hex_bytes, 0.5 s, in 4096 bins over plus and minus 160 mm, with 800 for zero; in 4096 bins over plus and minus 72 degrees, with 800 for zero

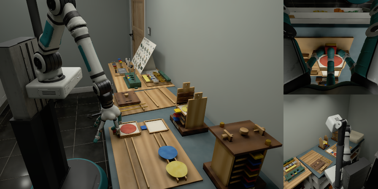R -146 619 855, 16 99 3, 63 -13 77, 93, tips 0 -125 123, 111 -36 130, 17 23 146, 6 -8 129, -27 -9 146. Base. Camera 647, 0 44 90, 100 1 0

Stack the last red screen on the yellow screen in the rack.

8008008008008008008AF80080080080080080075E72479E7E881A832905867799800800800
